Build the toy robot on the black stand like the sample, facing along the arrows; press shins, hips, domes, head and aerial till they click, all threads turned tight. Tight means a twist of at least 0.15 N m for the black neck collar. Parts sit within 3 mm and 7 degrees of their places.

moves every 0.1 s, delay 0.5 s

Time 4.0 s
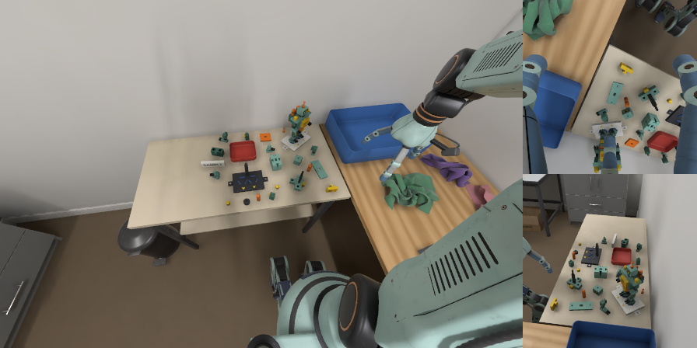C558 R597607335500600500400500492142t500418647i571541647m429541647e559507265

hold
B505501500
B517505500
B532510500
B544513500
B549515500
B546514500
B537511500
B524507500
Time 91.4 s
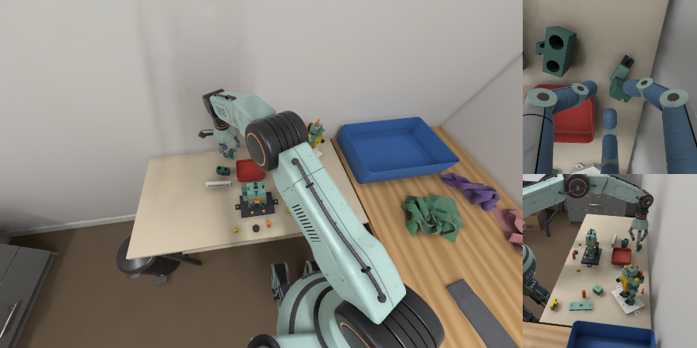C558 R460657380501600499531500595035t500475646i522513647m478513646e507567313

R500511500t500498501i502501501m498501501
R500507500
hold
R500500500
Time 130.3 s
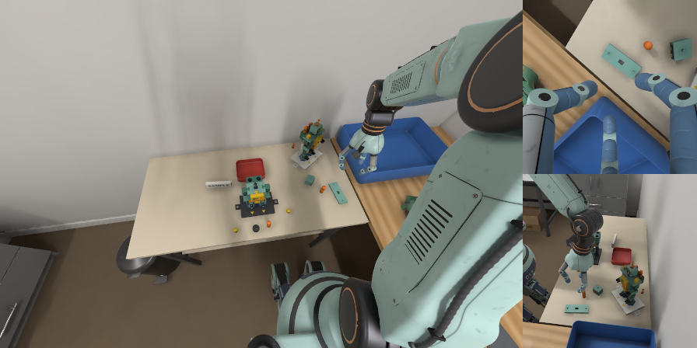C558 R584627339508597478468524592055t500475647i535520649m465520649e560515284

Rt500492503i505503501m495503501
Rt500473506i517510503m482510503
Rt500458504i526515502m471517501
Rt500459499i531518498m471517498
Rt500469494i523513496m479512496
Rt500483495m488507497
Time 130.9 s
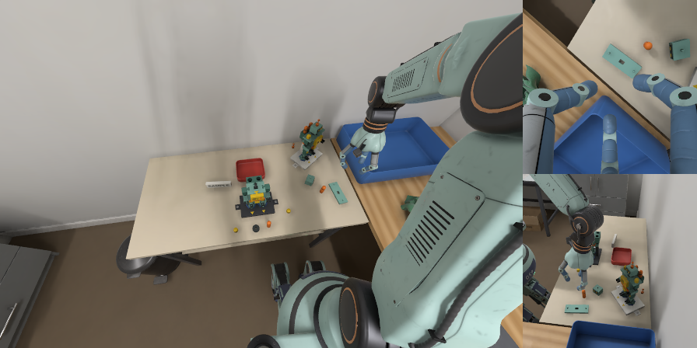C558 R584626339508597477468524592058t500471648i536520648m465520649e560515284

Ri505503498
Rm497502499
Rt500498500
R499501500t500505500i495497500m505497500
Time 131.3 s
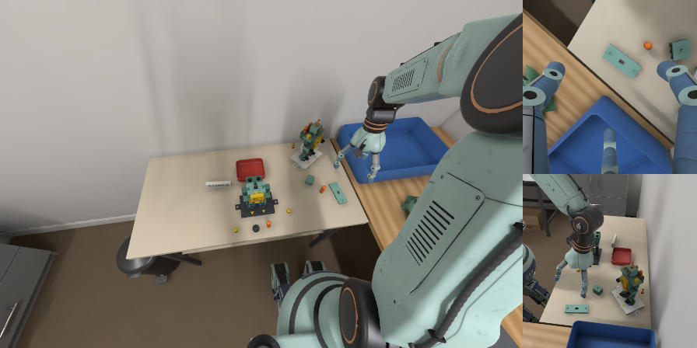C558 R584626339508597477468524592139t500423648i568539648m433539648e560515284

R497506498501500501500t500513500i489494500m510494500
R493513495503501501500t500511500m510494500
R490523492504501501500t500509499i491495499m509495499
R489532489505501501500t500506499i490495499m509495499
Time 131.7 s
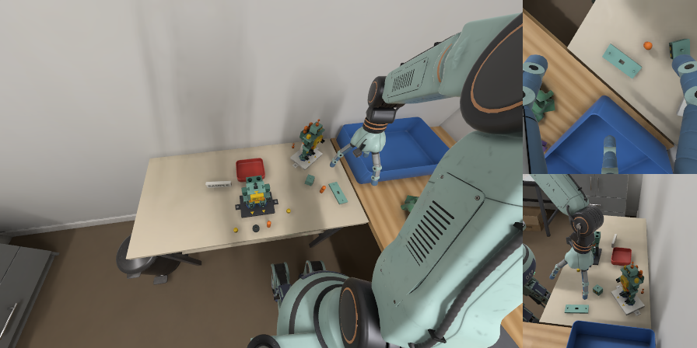C558 R584626339508597477468524592142t500418647i571541647m429541647e560515284

R492539488506501502500t500505500i490494500m509495500
R496543488508501502500t500506500i489494500m510494500
R503544489508502502500t500507500i489493500m511494500
R508542490507502502500t500508500i489494500m510494500
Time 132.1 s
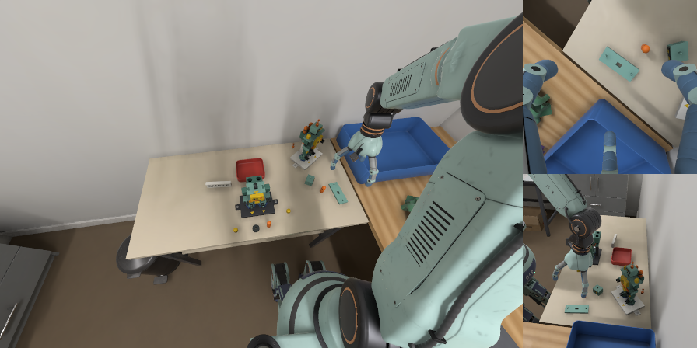C558 R581632337507598481469520593122t500431647i559534647m441534647e560515284

R513538492507501502500t500508500i489494497m510494499
R515533494506501502500t500508500i490494493m510494495
R512523497504501501500t500509500i494496494m510494491
R508514498503500501500t500509500i496497494m505497494
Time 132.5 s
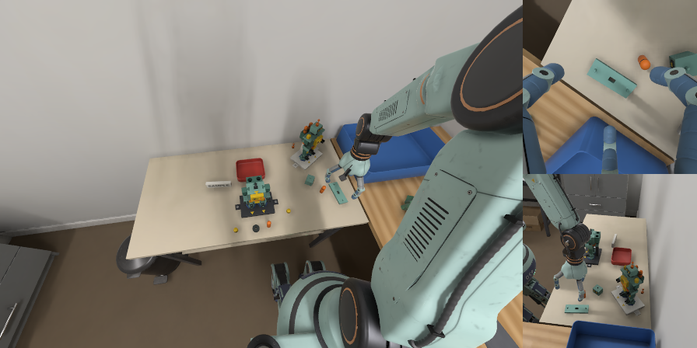C558 R580653332503600492471509595094t500440647i544526646m454526647e562518288

R504506499t500512494m503498495
Rt500512491i498499498
R500500500t500508499i492495497m509495496
Rt500499502i500500499m500500499
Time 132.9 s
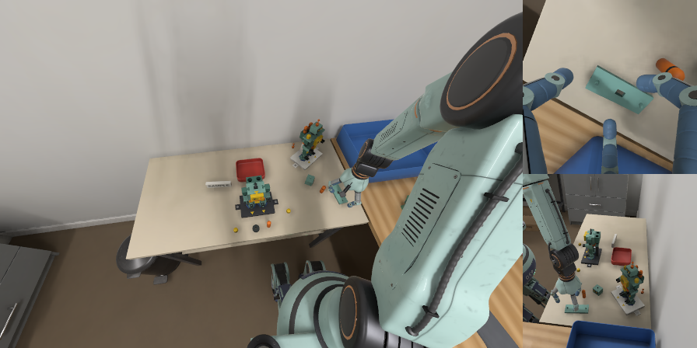C558 R585665330500600499472501596068t500451647i533519640m467519640e568524295

Rt500502497i500501500m500501500
Rt500509495i493496497m507496497
R500501500t500501497i502501501m498501501
R500509500t500498498
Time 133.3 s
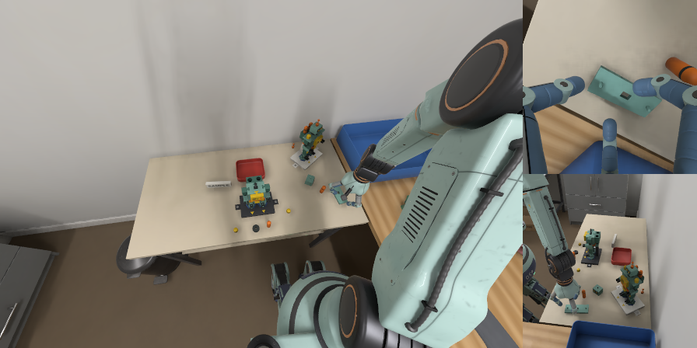C558 R585666330500600500472500596055t500463641i530517637m470517637e569525295

R501517500
R501519501
R500516501
R499509500
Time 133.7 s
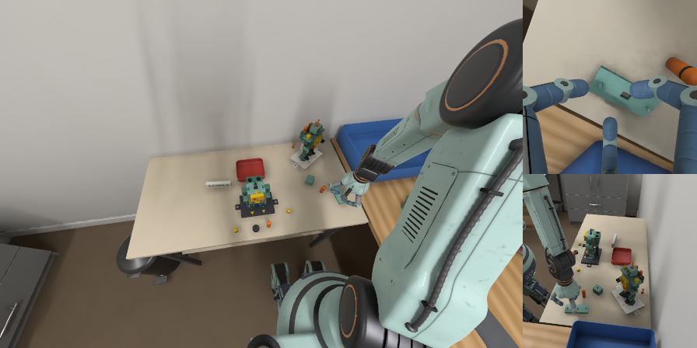C558 R585666330500600500472500596045t500468639i526515635m475515635e569525296

hold
hold
hold
hold
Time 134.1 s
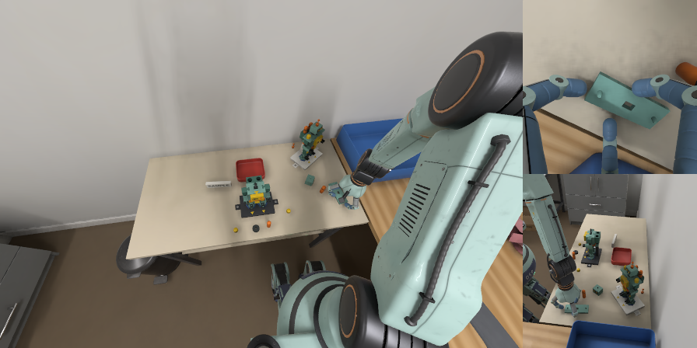C558 R586674330500600500472500596056t500464637i531518637m469518637e571530301

Rt500506495i496498495m504498495
hold
Ri496498496m504498496
Rt500501499i497498499m503498499
Ri495497500m504497500
Rt500501500m504497500
Rt500502501i500500499m500501500
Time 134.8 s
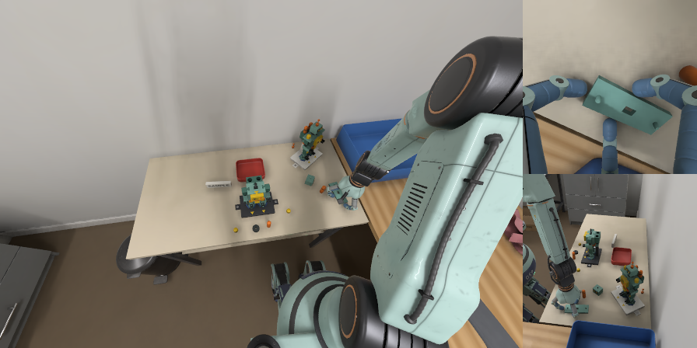C558 R585674330500600500472500596050t500467635i529516635m472516635e571530301

Rt500499501i497499498m503499498
Rt500502499i493497496m507497496
Rt500504498i489495495m511494494
Rt500506498
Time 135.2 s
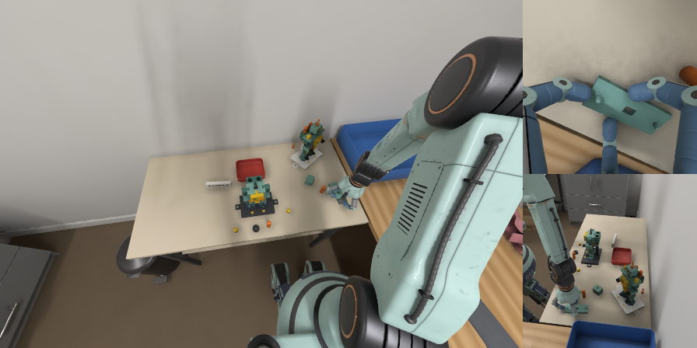C558 R585674330500600500472500596044t500469632i526514634m474514633e571530301

hold
hold
R499491500t500504498i488495495
R497481500m512497495
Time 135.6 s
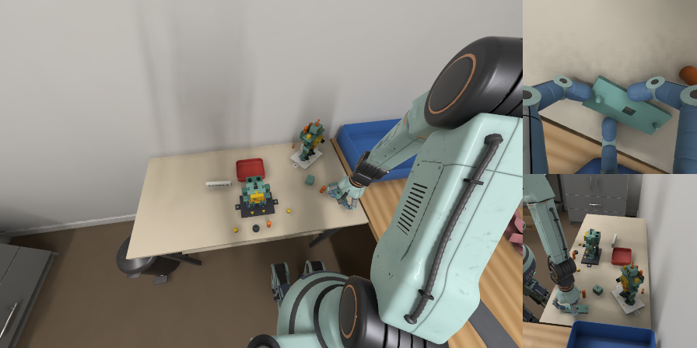C558 R585674330500600500472500596044t500470632i526514633m474514633e571530301

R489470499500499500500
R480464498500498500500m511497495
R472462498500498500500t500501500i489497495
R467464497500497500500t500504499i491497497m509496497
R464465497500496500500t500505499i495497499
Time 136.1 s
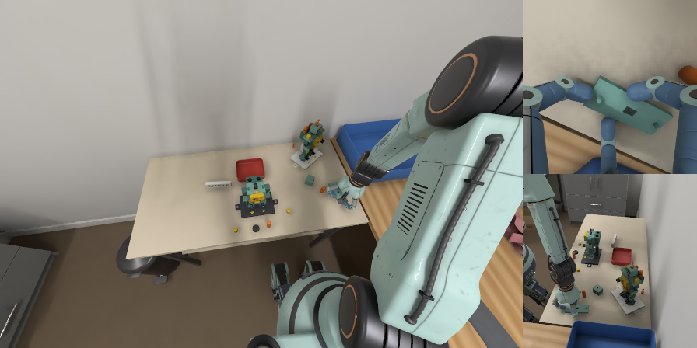C558 R585670330500600500471500596041t500472632i526512633m474512633e570527298

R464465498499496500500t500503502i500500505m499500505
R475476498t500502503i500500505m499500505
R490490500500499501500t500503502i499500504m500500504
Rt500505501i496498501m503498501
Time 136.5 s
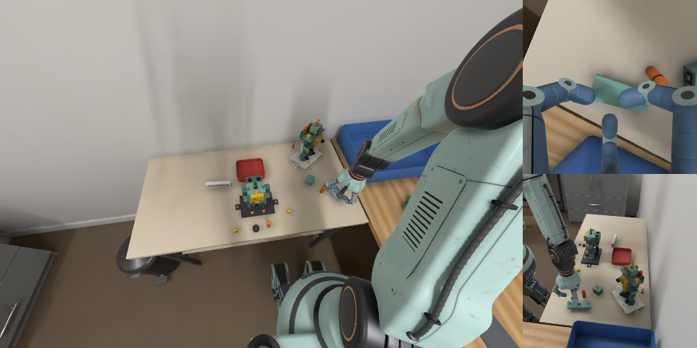C558 R576656329500600500469500595026t500475631i516509628m484509628e561516286

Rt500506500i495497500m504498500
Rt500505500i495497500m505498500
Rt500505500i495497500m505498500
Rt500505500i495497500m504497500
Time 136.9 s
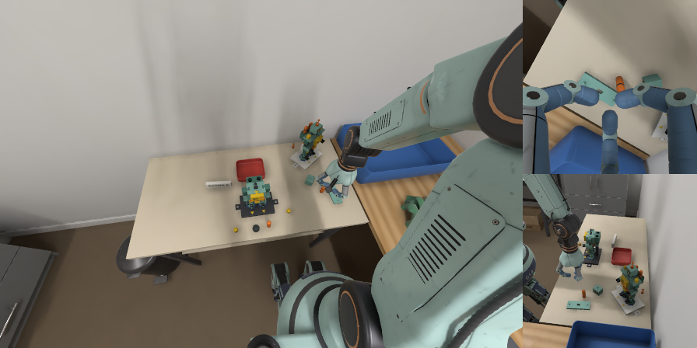C558 R564644328501600500465500594021t500479633i514508633m485508632e556511276

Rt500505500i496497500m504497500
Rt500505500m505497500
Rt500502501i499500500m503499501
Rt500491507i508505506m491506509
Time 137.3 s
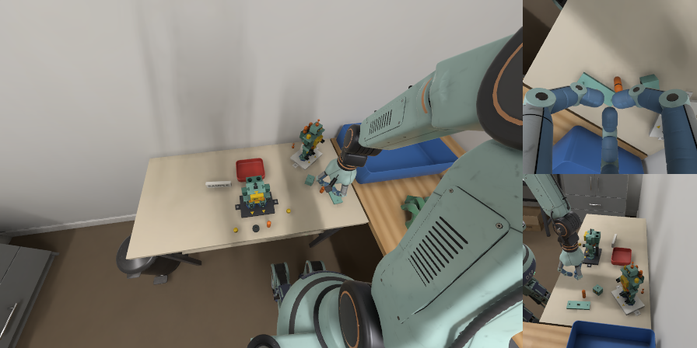C558 R563644328500600500464500593007t500486633i508505633m490506633e556511276

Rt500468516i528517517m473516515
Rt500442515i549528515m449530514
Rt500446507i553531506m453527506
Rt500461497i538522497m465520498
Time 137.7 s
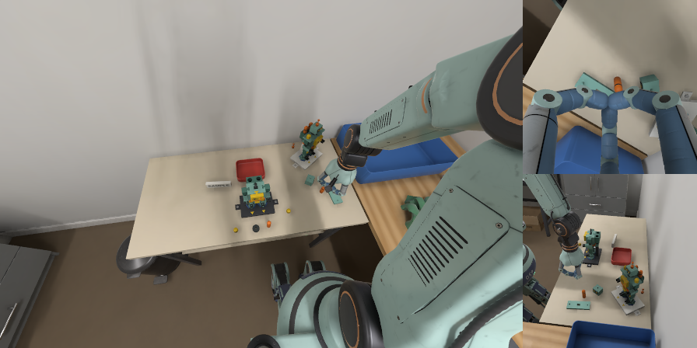C558 R563644328500600500464500593001t500490634i506503635m493504635e555511276

Rt500480496i522513495m479512495
Rt500490497
Ri504502498
Rt500498499
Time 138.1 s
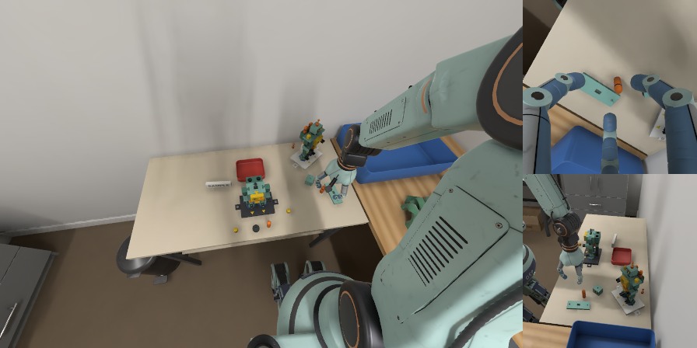C558 R563644328500600500464500593116t500432651i557533651m444532651e555511276

R502502500499500500500t500510500i492495499m508495499
R507507499497501499500t500513500i490494500m510494500
R514514498495503498500t500512500i490495500m509495500
R523523497492504498500t500508500i490495500m509495500
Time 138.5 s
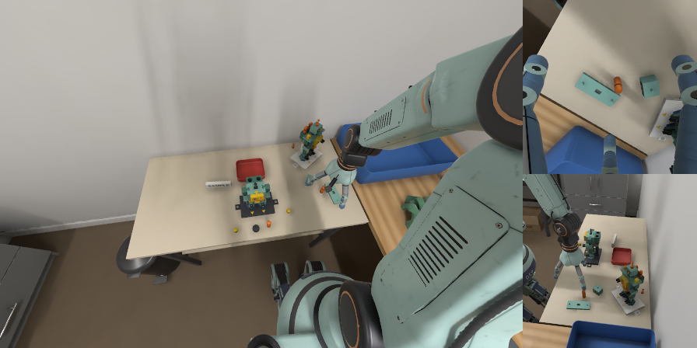C558 R563644328500600500464500593142t500418647i571541647m429541647e555511276

R528529497489505497500t500506500i490495500m509495500
R529529497489505496500t500505500i491494500m509495500
R526526497490505497500t500505500i491494500m509495500
R518518497493503498500t500506500i491494500m509495500
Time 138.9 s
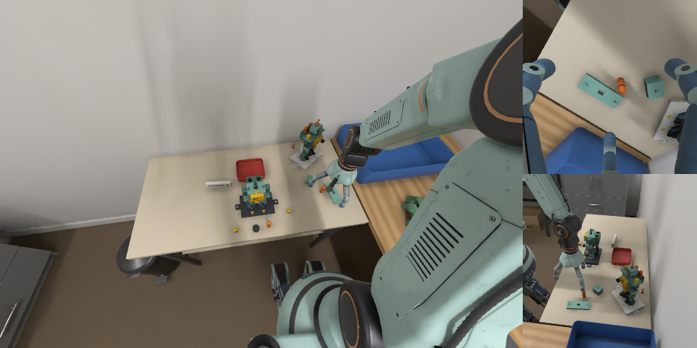C558 R567648327502600496466504594125t500430647i561535647m439535647e557513281

R511511498496502498500t500507500i490495500m509495500
Rt500508500i490495500m509494500
Rt500509500i490494500m510494500
Rt500508500i491495500m510494500
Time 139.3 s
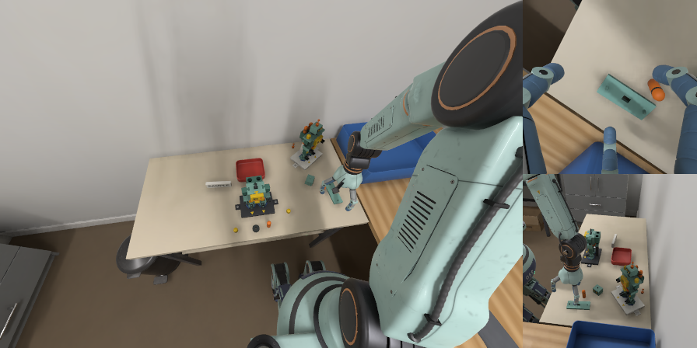C558 R579660326504598480474521594104t500437647i550529647m449529647e563523295

R500500500t500508500i495497500m505497500
Rt500511500i497498500m505497500
Rt500504499m502499499
Rt500507499i488493497m513493497
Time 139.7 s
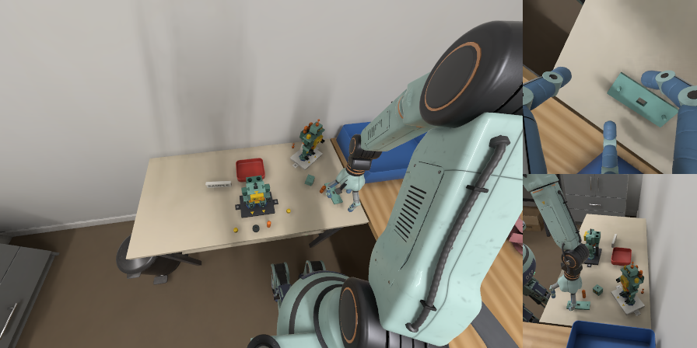C558 R581662325506597476476524594080t500447647i538522647m460523647e565526298

Rt500503500i499499500m501500500
Rt500508499i493496498m507496498
Rt500503500i505503501m495503501
R500503500t500501500
